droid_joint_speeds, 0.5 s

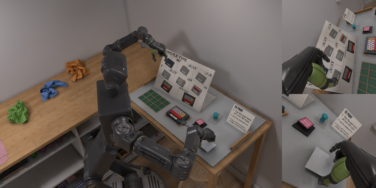R joints 83 47 -104 110 -134 45 -128, 494 -123 51, 4 1 -100, 87 50 3, 57, tips 15 -3 124, 15 96 125, 7 43 74, -10 40 66, -21 39 59. L joints 136 98 -100 122 97 -87 11, 343 395 314, 0 0 -100, -96 27 0, 34, tips 15 -13 124, 15 -80 125, 7 -43 74, -10 -40 66, -22 -40 60. Torso joints 457. Base. Camera 107 -1128 1438, 4 74 -67, 98 -15 -11

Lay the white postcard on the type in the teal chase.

[-0.07, -0.02, -0.01, -0.04, -0.08, -0.03, 0.03, 0.40, 0.000, 0.000, 0.000, 0.000, 0.000, 0.000, 0.000, 0.000, 0.000, 0.000, 0.000, 0.000, 0.000, 0.000, 0.000, 0.00, 0.00, 0.00, 0.00, 0.00, 0.00, 0.00, 0.65, 0.000, 0.000, 0.000, 0.000, 0.000, 0.000, 0.000, 0.000, 0.000, 0.000, 0.000, 0.000, 0.000, 0.000, 0.000, 0.000, 0.000, 0.000, 0.000]
